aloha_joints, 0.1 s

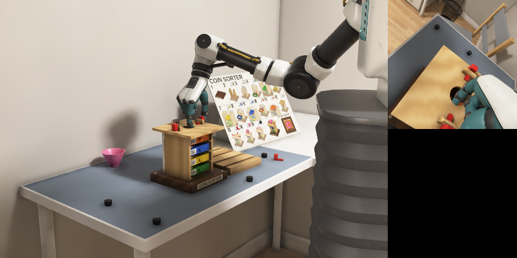R joints 29 34 80 55 -99 -60, 482 -410 179, -10 -17 -98, 48 86 -20, 27, tips 15 20 124, 15 80 125, 6 45 62, -10 42 56, -22 42 51. Torso joints 443. Base. Camera 209 998 516, 19 -95 -24, -98 -20 -1
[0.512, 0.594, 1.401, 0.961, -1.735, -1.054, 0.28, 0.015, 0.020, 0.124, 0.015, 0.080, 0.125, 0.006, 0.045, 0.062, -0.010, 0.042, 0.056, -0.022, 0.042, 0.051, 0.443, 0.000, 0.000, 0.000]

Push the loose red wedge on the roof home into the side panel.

[0.521, 0.575, 1.401, 0.926, -1.751, -1.051, 0.12, 0.019, 0.060, 0.108, 0.022, 0.029, 0.104, 0.006, 0.044, 0.063, -0.011, 0.044, 0.055, -0.022, 0.042, 0.051, 0.443, 0.000, 0.000, 0.000]
